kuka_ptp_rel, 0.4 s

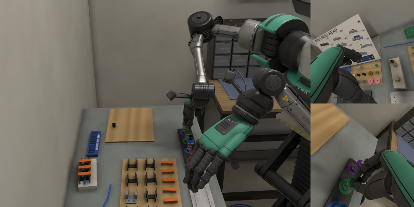R joints 101 67 -120 131 -108 109 -2, 305 -326 95, 2 -5 -100, -37 -93 4, 5, tips 15 35 125, 24 56 126, 6 54 125, -10 42 59, -21 41 54. L joints 66 34 -32 101 42 -103 34, 564 192 321, 0 0 -100, -100 0 0, 96, tips 15 12 123, 21 -106 124, 4 -106 125, -13 -107 122, -28 -104 102. Torso joints 283. Base. Camera 958 721 827, -39 -79 -47, -90 44 0

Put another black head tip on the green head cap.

R: PTP_REL {A1 -0.78, A2 -0.42, A3 -0.46, A4 0.09, A5 -1.33, A6 -0.50, A7 1.27}
R: GRIP(0.0)
